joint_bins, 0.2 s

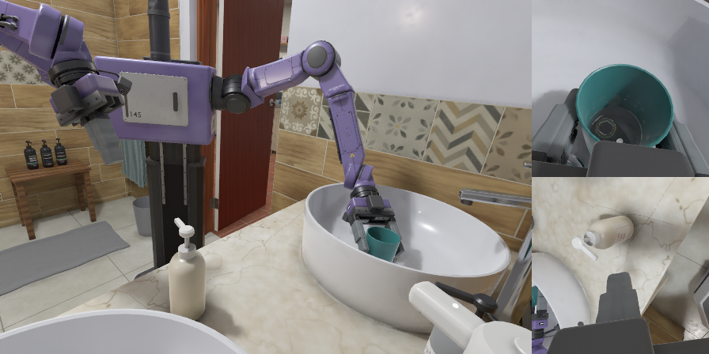R joints 123 19 65 91 105 55 -117, 548 59 271, 26 44 -86, -19 -85 -50, 0. L joints 139 51 -31 94 -87 48 11, 512 595 82, 87 0 -50, 0 -100 0, 69. Torso joints 708. Camera 1003 277 413, -94 9 -34, 6 99 8

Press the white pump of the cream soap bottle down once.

128 128 128 128 128 128 128 0 128 128 128 128 128 128 128 182 128
